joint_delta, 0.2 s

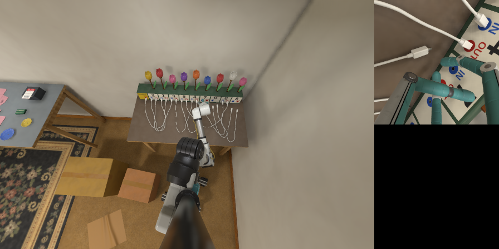R joints -19 3 67 116 9 -71 16, 66 -767 890, 17 -62 -77, 19 -74 64, 43, tips 0 54 154, 12 7 200, -15 8 200. Torso joints 489. Base. Head -72 66. Camera -10 -66 1991, 12 -38 -92, -95 -31 0

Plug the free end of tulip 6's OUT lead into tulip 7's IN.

R500500500500500500500503t500499500i503501501m499500500 B500500500
